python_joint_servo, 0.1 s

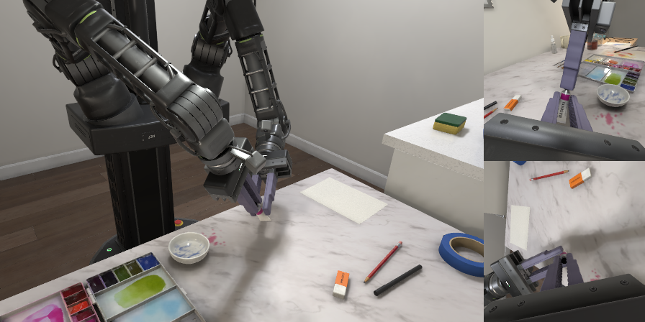R joints 10 52 18 74 -2 59 -24, 603 -52 118, -6 53 -85, 44 -75 -50, 12. L joints -37 61 -39 117 -41 -65 2, 596 -27 91, 63 -68 -38, -77 -56 -30, 20. Torso joints 532. Camera 1062 -446 512, -70 55 -44, 61 79 3
right.servo_j([0.172, 0.907, 0.312, 1.290, -0.037, 1.026, -0.411])
right.gripper.move(0.012)
left.servo_j([-0.641, 1.060, -0.687, 2.048, -0.714, -1.142, 0.036])
left.gripper.move(0.020)
torso.move(0.532)

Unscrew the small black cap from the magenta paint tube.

right.servo_j([0.232, 0.926, 0.412, 1.291, -0.133, 1.029, -0.830])
right.gripper.move(0.007)
left.gripper.move(0.015)
